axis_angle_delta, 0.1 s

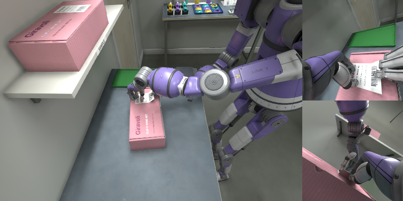R 504 -91 916, 83 -1 -56, 56 -1 83, 0, tips 15 42 124, 17 53 125, 6 44 63, -10 42 56. L 584 -78 911, -5 6 -100, -63 77 8, 26, tips 15 -26 124, 21 -66 125, 4 -67 125, -12 -68 122. Base. Camera 523 555 1552, 0 -69 -73, -100 7 -6

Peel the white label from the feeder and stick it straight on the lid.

right position: 0.0 0.0 0.0; gripper: 0.0; thumb: 0.1 0.8 -0.3; index: 0.2 -1.0 -0.4; middle: 0.0 0.0 0.1; ring: 0.0 -0.1 0.0
left position: -0.1 0.1 -0.3; rotation: 0.65 0.75 0.12 0.3; gripper: 2.7; thumb: 0.0 0.0 0.0; index: 0.0 -0.2 0.1; middle: 0.0 -0.1 0.1; ring: 0.0 0.0 0.0
base: 0.0 0.0 0.0
